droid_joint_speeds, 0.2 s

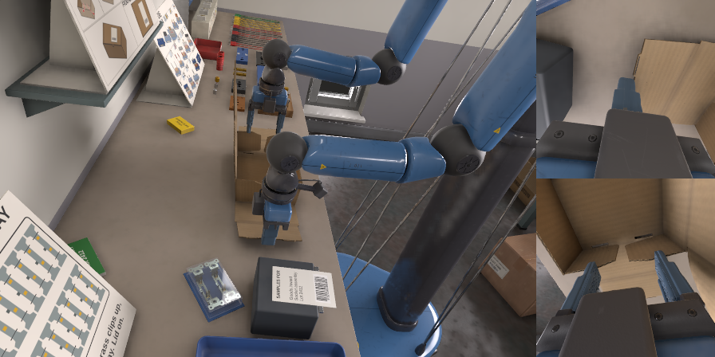R joints -7 5 93 0 -97 -82, 464 -166 87, 1 0 -100, 100 -1 1, 75. L joints 2 5 86 0 -90 -1, 462 230 44, 0 1 -100, 1 -100 -1, 0. Torso joints 798. Base. Camera 576 787 623, -13 -79 -59, -99 5 15

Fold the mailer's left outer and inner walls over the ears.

[0.00, 0.00, 0.01, 0.00, 0.00, 0.00, 0.19, -0.15, -0.03, 0.30, -0.01, -0.27, 0.15, 1.00, 0.000, 0.000, 0.000, 0.00]
